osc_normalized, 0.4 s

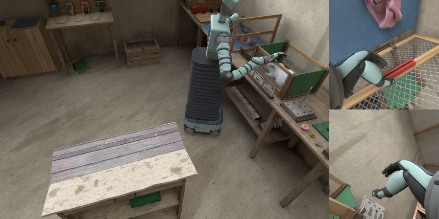R 484 -292 357, 91 14 -40, 39 4 92, 52, tips 13 7 104, 17 71 105, 3 71 105. L 371 558 207, 76 -65 5, -5 2 100, 41, tips 13 -12 104, 18 -66 105, 3 -66 105. Base. Camera -207 -1859 1241, -11 70 -71, 99 15 0

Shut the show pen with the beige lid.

[-0.024, -0.048, -0.011, -0.003, -0.123, -0.006, -0.28, 0.000, 0.000, 0.000, 0.000, 0.000, 0.000, 0.000, 0.000, 0.000, 0.015, -0.001, -0.128, -0.064, 0.028, 0.040, -0.04, 0.000, 0.000, 0.000, 0.000, 0.000, 0.000, 0.000, 0.000, 0.000, 0.000, 0.000, 0.000]
